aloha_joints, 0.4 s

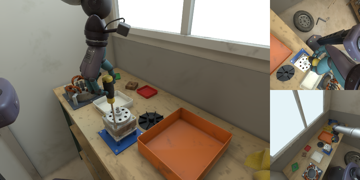R joints 32 23 -4 98 -2 69 136, 415 -250 1120, 45 14 -88, -88 -11 -46, 30, tips 15 25 124, 24 70 125, 6 72 125, -10 41 58, -22 40 53. Torso joints 797. Base. Camera 221 -652 1360, 51 69 -51, 78 -62 -5
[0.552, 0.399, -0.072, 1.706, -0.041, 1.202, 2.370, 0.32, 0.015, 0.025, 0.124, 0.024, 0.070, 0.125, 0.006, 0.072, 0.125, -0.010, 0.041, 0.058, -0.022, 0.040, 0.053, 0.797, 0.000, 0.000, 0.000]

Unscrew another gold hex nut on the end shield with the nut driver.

[0.698, 0.396, 0.113, 1.711, -0.241, 1.056, 1.324, 0.16, 0.015, 0.039, 0.120, 0.023, 0.061, 0.123, 0.006, 0.061, 0.122, -0.010, 0.042, 0.056, -0.022, 0.041, 0.051, 0.797, 0.000, 0.000, 0.000]
